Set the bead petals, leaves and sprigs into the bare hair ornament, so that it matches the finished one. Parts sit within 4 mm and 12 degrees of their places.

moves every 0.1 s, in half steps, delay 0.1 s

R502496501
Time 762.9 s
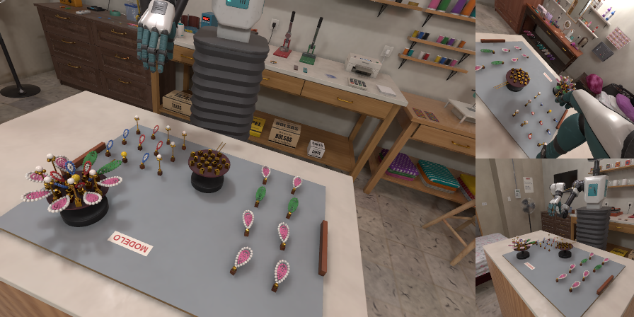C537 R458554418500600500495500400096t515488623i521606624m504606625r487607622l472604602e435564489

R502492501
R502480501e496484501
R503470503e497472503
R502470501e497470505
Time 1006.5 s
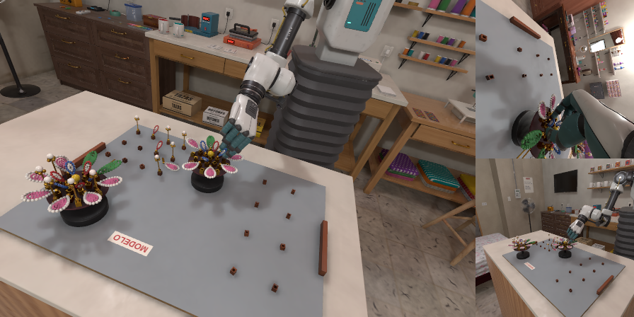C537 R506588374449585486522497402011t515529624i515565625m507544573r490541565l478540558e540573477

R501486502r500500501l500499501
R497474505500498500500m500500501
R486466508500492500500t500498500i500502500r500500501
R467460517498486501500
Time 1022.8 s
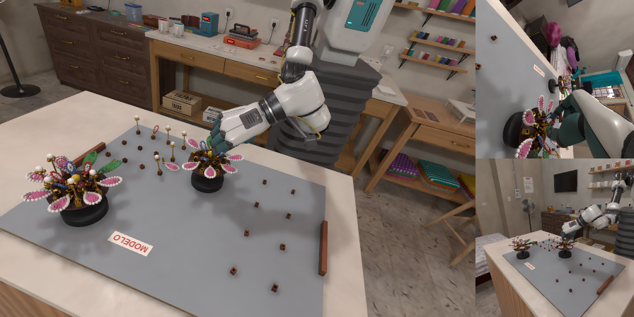C537 R502584366460584536426493433005t515532624i516561626m506543571r490540563l479539557e556557442

hold
hold
hold
hold
hold
R501496504
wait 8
R502498501501500498500
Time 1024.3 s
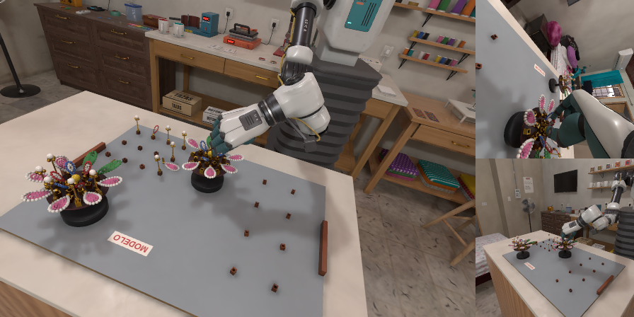C537 R502584366460584536426493433005t515532624i516561626m506543571r490540563l479539557e556557442

R502498501503500495500
R502500501502500493500
R502502501
R502504501501498498500
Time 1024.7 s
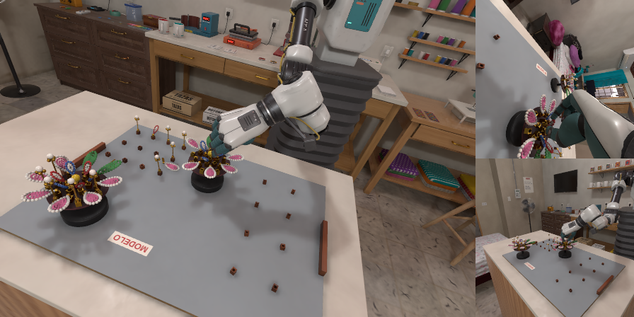C537 R502584366463585537425497433005t515532624i516561626m506543571r490540563l479539557e555556441

R503504503501498498500
R503504503
R503502503
R502500501
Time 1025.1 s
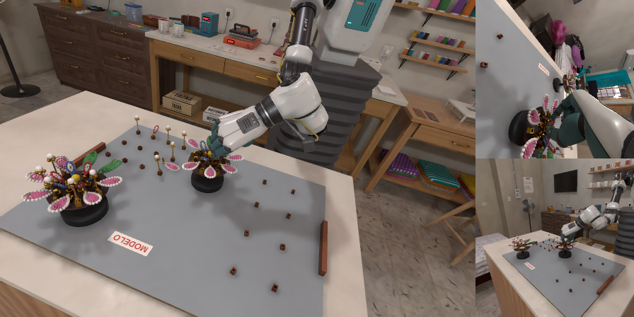C537 R503586366464585538426498433005t515532624i516561626m506543571r490540563l479539557e555556441

R500500500
R500500500
R503498503
R503498503
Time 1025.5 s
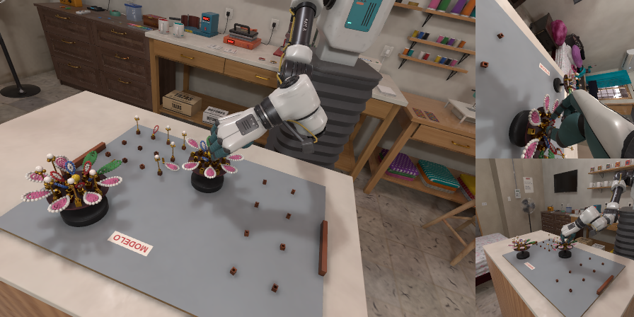C537 R502587366464585538426498433005t515532624i516561626m506543571r490540563l479539557e555556441

hold
R502498501
hold
hold
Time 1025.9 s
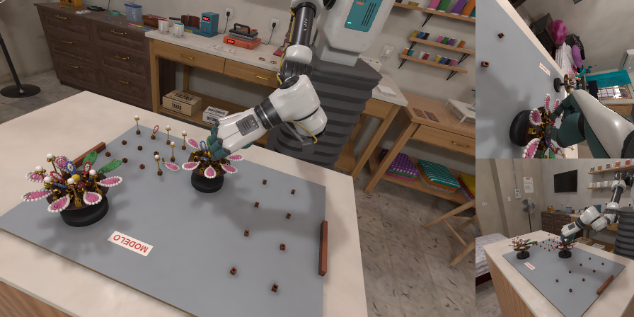C537 R502587366464585538426498433005t515532624i516561626m506543571r490540563l479539557e555556441

hold
R502498501
R502500501
R501500502
R501500502
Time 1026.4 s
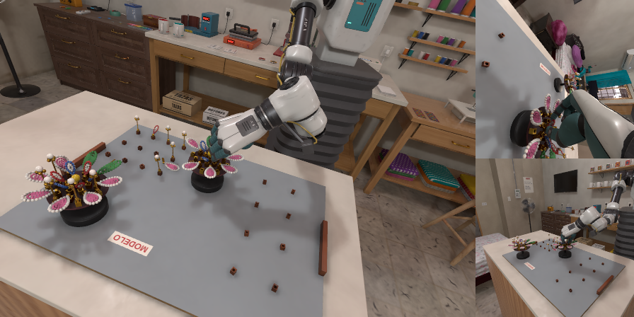C537 R503588366464585538426498433005t515532624i516561626m506543571r490540563l479539557e555556441

R501502502
R503502503
hold
hold
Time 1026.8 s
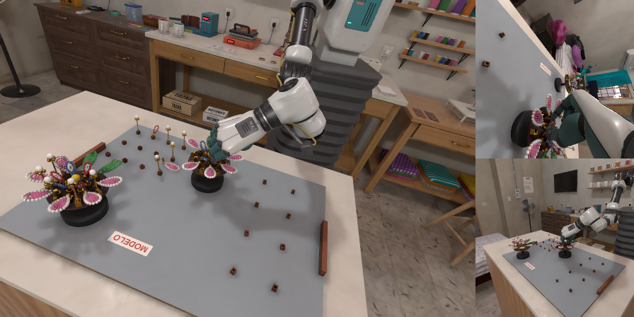C537 R502588366464585538426498433005t515532624i516561626m506543571r490540563l479539557e555557442

hold
Rt500501500i500499500
Rt500499500i500499500
Rt500498500i500502500
Rt500496500i500504500
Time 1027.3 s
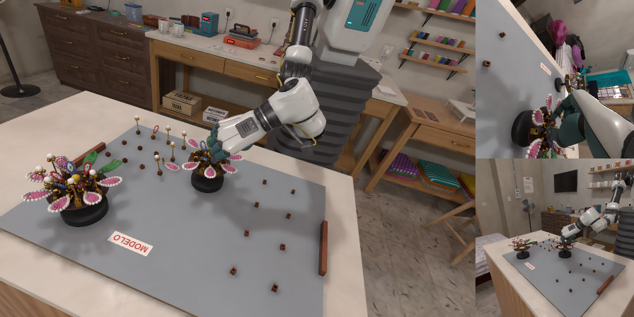C537 R502589366464585538426498433006t515531624i515561626m506543571r490540563l479539557e555557442

hold
Rt500498500i499504500m500500501r500500501
Rm500500502r500500502l500500501
Rl500500502
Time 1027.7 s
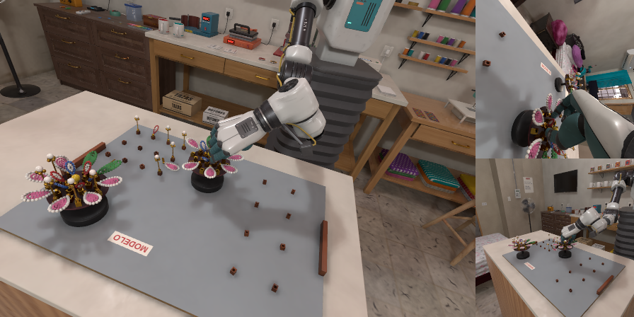C537 R502589366464585538426498433011t515528624i515565626m507543572r490540564l478539557e555557442

R502494501m500500502r500500502
R502490501
R502482501
R502472501i500499500
R499464502498500499500t501503499i501496499
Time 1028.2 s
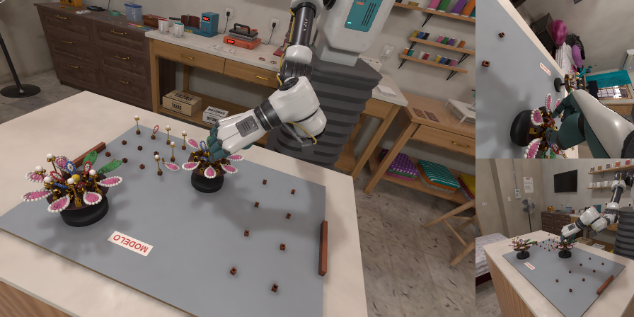C537 R502587366464585538426498433012t515528624i515566626m507543574r490540566l478539559e555556441

R492462508495498495500m500500499r500500499l501500499
R481468514487496489500m499500500r500501500l501500500
R472480520481494482500i500498500m500500499r500500499l501500499
R463488525477492477500m500500498r500500498l500500499
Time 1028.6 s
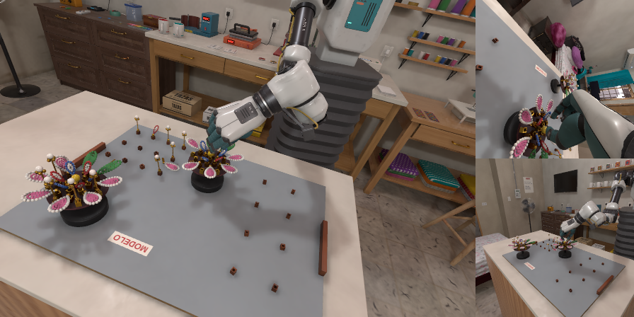C537 R500581367468590531427498431007t515531623i516562625m506543573r490540565l479539559e550559445

R460492528474490474500r500500498l500500498
R459494526474490474500m500500498r500501498
R459494526474490474500t500501501i500501500m500500503r500500502l500500502
R459494526476490471500t500500501i500499500m500500502r500500502l500500502
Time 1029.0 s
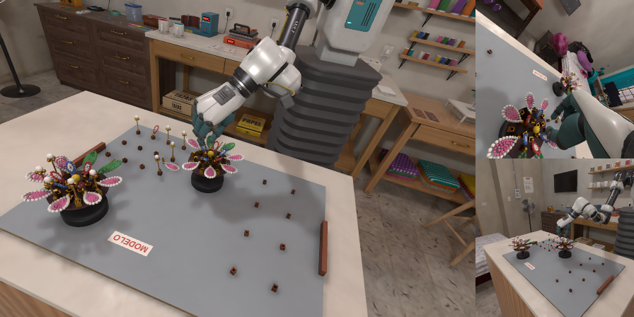C537 R492580371484598512432498427006t515531623i516561625m506543571r490541563l479539557e535563457

R459494526476488471500i500498500m500500501r500500501l501500500
R459496526476488471500t500501500i500499500m500501501r500500501l500500501
R459496526476490471500i500501500
R459496524477490469500l500500501
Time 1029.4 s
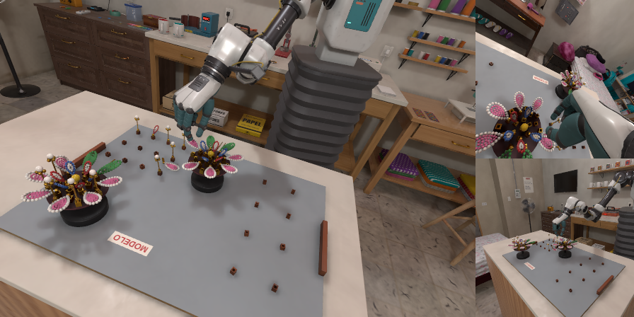C537 R484580375501600497437498422006t515531624i516560625m507543573r490540565l479539558e518561469

R459498524477490469500
R459502524479490468500
R459506524479490468500
R459520524478490467500
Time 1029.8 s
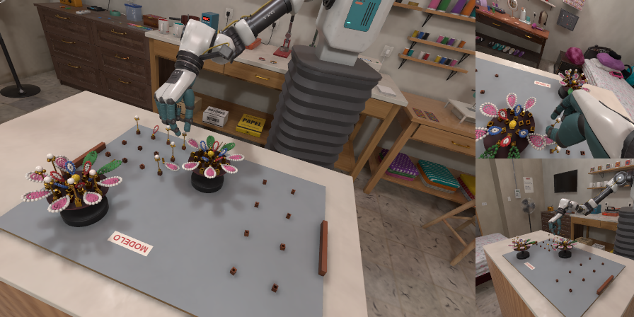C537 R475581380526595481443499418006t516532624i516562625m507544574r490540566l479539560e495545489

R457538524478490467500
R454556523481490468500
R456566522481492470500
R467566517485494475500
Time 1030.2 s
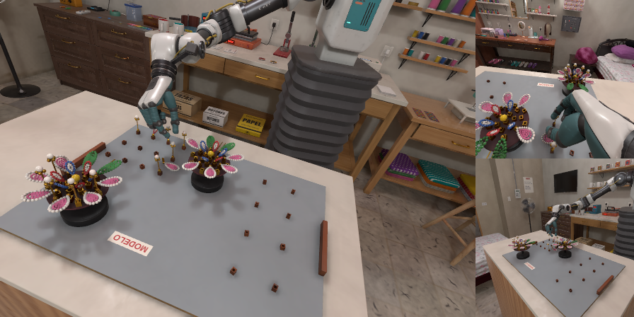C537 R467589384548583471449499414006t516532624i516562625m507544574r490540566l479539560e491539492

R478566512488496480500
R491558507492496488500
R501550502
R504534501
